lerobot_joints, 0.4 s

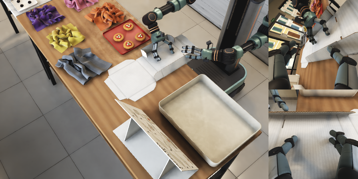R joints 25 -5 68 46 -86 1, 562 -12 821, 8 78 -62, 100 -3 8, 89, tips 0 -53 145, 12 52 147, -12 53 147. L joints -8 9 104 79 -57 -51, 498 95 886, 54 -80 -24, -44 -3 -90, 85, tips 0 48 146, 12 -55 147, -12 -54 146. Torso joints 707. Base. Camera 1364 824 2133, -32 -47 -82, -81 59 -3
{"right_j1.pos": 24.8, "right_j2.pos": -5.4, "right_j3.pos": 68.1, "right_j4.pos": 46.0, "right_j5.pos": -86.1, "right_j6.pos": 1.3, "right_grip.pos": 71, "right_thumb_x.pos": 0.0, "right_thumb_y.pos": -53.5, "right_thumb_z.pos": 145.2, "right_index_x.pos": 11.5, "right_index_y.pos": 52.3, "right_index_z.pos": 146.8, "right_middle_x.pos": -11.5, "right_middle_y.pos": 52.8, "right_middle_z.pos": 146.6, "left_j1.pos": -7.9, "left_j2.pos": 9.4, "left_j3.pos": 103.8, "left_j4.pos": 78.6, "left_j5.pos": -56.7, "left_j6.pos": -50.9, "left_grip.pos": 68, "left_thumb_x.pos": 0.0, "left_thumb_y.pos": 48.1, "left_thumb_z.pos": 146.3, "left_index_x.pos": 11.5, "left_index_y.pos": -54.7, "left_index_z.pos": 146.9, "left_middle_x.pos": -11.5, "left_middle_y.pos": -54.4, "left_middle_z.pos": 146.5, "t1.pos": 706.6, "forward.pos": 0.0, "left.pos": 0.0, "turn_left.pos": 0.0}

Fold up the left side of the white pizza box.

{"right_j1.pos": 24.6, "right_j2.pos": -5.5, "right_j3.pos": 66.0, "right_j4.pos": 44.8, "right_j5.pos": -84.3, "right_j6.pos": -0.5, "right_grip.pos": 72, "right_thumb_x.pos": 0.0, "right_thumb_y.pos": -53.0, "right_thumb_z.pos": 146.7, "right_index_x.pos": 11.5, "right_index_y.pos": 52.7, "right_index_z.pos": 146.7, "right_middle_x.pos": -11.5, "right_middle_y.pos": 57.1, "right_middle_z.pos": 147.1, "left_j1.pos": -1.5, "left_j2.pos": 8.4, "left_j3.pos": 107.7, "left_j4.pos": 58.5, "left_j5.pos": -61.5, "left_j6.pos": -21.3, "left_grip.pos": 73, "left_thumb_x.pos": 0.0, "left_thumb_y.pos": 54.9, "left_thumb_z.pos": 146.1, "left_index_x.pos": 11.5, "left_index_y.pos": -54.5, "left_index_z.pos": 146.9, "left_middle_x.pos": -11.5, "left_middle_y.pos": -55.1, "left_middle_z.pos": 146.4, "t1.pos": 705.3, "forward.pos": 0.1, "left.pos": 0.0, "turn_left.pos": 0.0}
